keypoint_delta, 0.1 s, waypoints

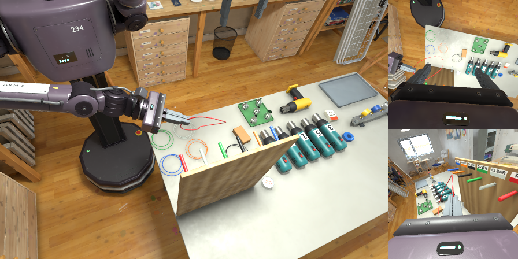R 23 540 385, 96 26 -5, -8 11 -99, 1. L 163 337 604, 0 100 0, 89 0 46, 110. Camera 931, 7 83 55, 100 -9 0

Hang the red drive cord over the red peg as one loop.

R451498467497505502499503510 L500500501501500500501501500
